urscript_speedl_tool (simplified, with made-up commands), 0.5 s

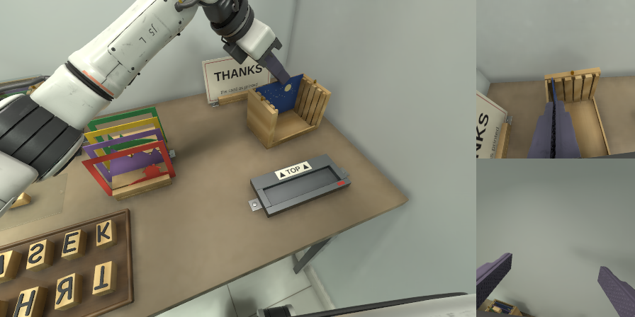R -11 -223 459, -72 37 58, 69 36 63, 128. L 101 258 460, 60 74 31, 47 0 -88, 2. Camera 386, 0 77 64, 100 0 0

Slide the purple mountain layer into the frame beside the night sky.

right: speedl(in_tool([0.000, 0.000, 0.000, 0.00, 0.00, 0.00]), a=5)
right: rq_move(0)
left: speedl(in_tool([0.009, 0.000, -0.011, 0.00, 0.00, 0.00]), a=5)
left: rq_move(238)
